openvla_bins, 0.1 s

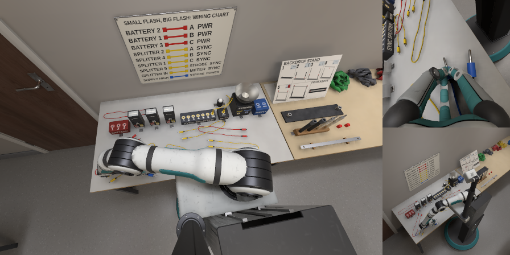R -238 233 949, 75 11 65, -61 48 63, 8, tips 0 -2 146, 5 5 147, 10 14 144, -14 9 144, -8 1 145. Base. Camera 1741, 0 -45 -89

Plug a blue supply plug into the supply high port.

128 126 124 126 124 130 47 128 128 128 128 128 128 128 128 128 128 128 128 128 128 128 128 128 128
